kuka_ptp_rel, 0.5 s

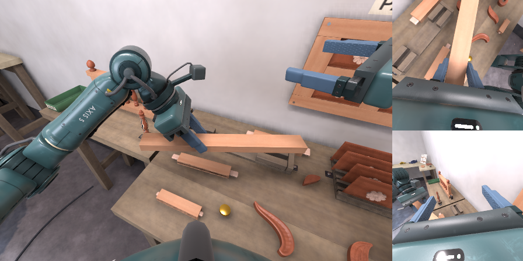R joints 30 37 16 141 -110 78 -1, 419 -205 394, 79 60 -13, 61 -77 19, 110. L joints 61 23 -47 112 -97 93 -15, 398 -11 217, -1 -57 -82, -100 3 0, 42. Torso joints 348. Base. Head 0 42. Camera 114 1 503, 74 0 -67, 0 -100 0

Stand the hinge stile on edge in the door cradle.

R: PTP_REL {A1 0.18, A2 0.00, A3 -0.35, A4 -0.06, A5 -0.23, A6 -0.02, A7 0.10}
L: PTP_REL {A1 -0.12, A2 0.21, A3 -0.05, A4 0.10, A5 -0.48, A6 -0.45, A7 -1.45}
L: GRIP(31.8)
SET_base({forward -1.1, left -0.8, turn_left -0.16})
